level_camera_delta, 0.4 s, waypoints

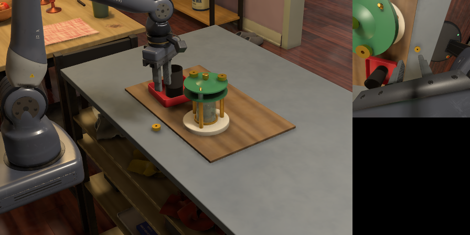R -67 695 1320, 0 100 -1, -51 0 -86, 36. Base. Camera 842, -2 52 85, 100 4 0

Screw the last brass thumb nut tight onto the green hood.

R480544491500449501500 B500500500
